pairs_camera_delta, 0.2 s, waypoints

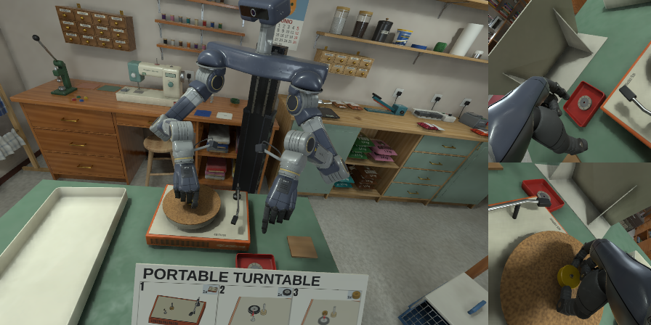R -178 133 737, -14 82 56, 34 57 -75, 18, tips 17 23 107, 17 69 108, 6 45 63, -10 43 56, -22 41 51. L 73 164 642, -14 82 56, 35 -49 80, 51, tips 15 -2 125, 15 -92 126, 6 -44 74, -10 -40 66, -22 -39 59. Base. Camera 634, 14 -82 -56

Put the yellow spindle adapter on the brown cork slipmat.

R: position x=-1 y=+3 z=+1 rotation rx=-0.2 ry=-0.1 rz=+0.1 grip=-15 thumb thumb_x=+0 thumb_y=+2 thumb_z=-1 index index_x=+1 index_y=-2 index_z=-1 middle middle_x=+0 middle_y=+0 middle_z=+0 ring ring_x=+0 ring_y=+0 ring_z=+0 little little_x=+1 little_y=-1 little_z=+0 | L: position x=+0 y=+0 z=+0 rotation rx=+0.3 ry=-0.1 rz=+0.4 thumb thumb_x=+0 thumb_y=+0 thumb_z=+0 index index_x=+0 index_y=+0 index_z=+0 middle middle_x=+0 middle_y=+0 middle_z=+0 ring ring_x=+0 ring_y=+0 ring_z=+0 little little_x=+0 little_y=+0 little_z=+0 | base forward=+0 left=+0 turn_left=+0.0
